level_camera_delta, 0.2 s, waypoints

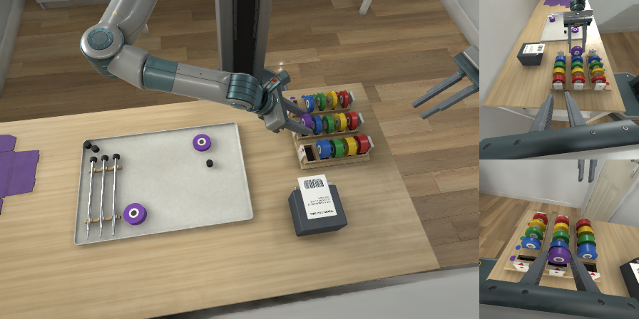R 204 714 467, 73 67 11, 15 0 -99, 55. L 499 620 450, -63 74 -22, -32 0 95, 28. Base. Camera 786, 2 90 43, 100 -2 0

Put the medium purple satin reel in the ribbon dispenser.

R500506500500500500490 L500501500500500500500 B500500500
